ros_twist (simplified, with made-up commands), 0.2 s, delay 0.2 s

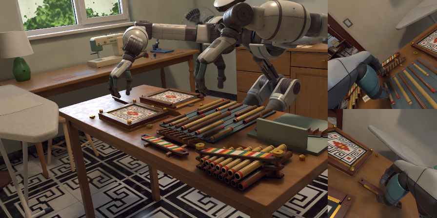R 861 -132 853, 0 1 -100, 100 4 0, 35, tips 21 30 153, 30 86 155, 5 85 154. L 817 506 977, 0 0 -100, -100 -1 0, 58, tips 22 -19 153, 30 -97 155, 6 -97 155. Base. Camera 1542 1336 1265, -50 -81 -31, -83 56 -10

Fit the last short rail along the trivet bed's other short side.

right_twist: {linear: {x: 0.001, y: -0.009, z: -0.046}, angular: {x: -0.01, y: 0.00, z: -0.14}}
right_gripper: {position: 0.035}
right_thumb: {thumb_x: 0.000, thumb_y: 0.000, thumb_z: 0.000}
right_index: {index_x: 0.000, index_y: 0.000, index_z: 0.000}
right_middle: {middle_x: 0.000, middle_y: 0.000, middle_z: 0.000}
left_twist: {linear: {x: 0.000, y: 0.000, z: 0.000}, angular: {x: 0.00, y: 0.00, z: 0.00}}
left_gripper: {position: 0.058}
left_thumb: {thumb_x: 0.000, thumb_y: 0.000, thumb_z: 0.000}
left_index: {index_x: 0.000, index_y: 0.000, index_z: 0.000}
left_middle: {middle_x: 0.000, middle_y: 0.000, middle_z: 0.000}
cmd_vel: {linear: {x: 0.000, y: 0.000}, angular: {z: 0.00}}
